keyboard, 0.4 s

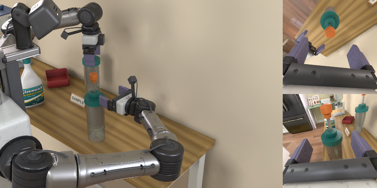R -107 803 1353, -73 0 68, 68 0 73, 94. L -183 670 1421, 0 100 0, 10 0 100, 94. Base. Camera 1061, 1 51 86, 100 -1 0

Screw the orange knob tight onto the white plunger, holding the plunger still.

R> d6 s5 L> r1
